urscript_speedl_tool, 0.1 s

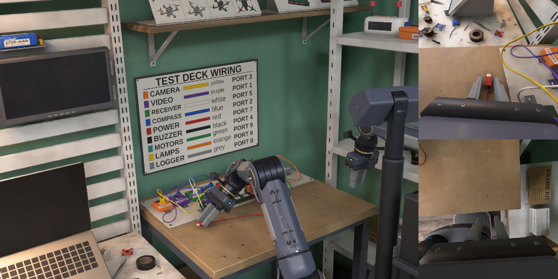R 471 691 1545, -11 98 17, 85 0 53, 27. L -56 806 1530, -66 69 -29, -39 1 92, 26. Base. Camera 821, -1 32 95, 100 5 0

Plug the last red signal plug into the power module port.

speedl(in_tool([0.000, 0.000, 0.000, 0.00, 0.00, 0.00]), a=5) # right
rq_move(192) # right
speedl(in_tool([-0.001, -0.001, -0.004, 0.00, -0.06, -0.01]), a=5) # left
rq_move(255) # left
set_base([0.000, 0.000, 0.00])
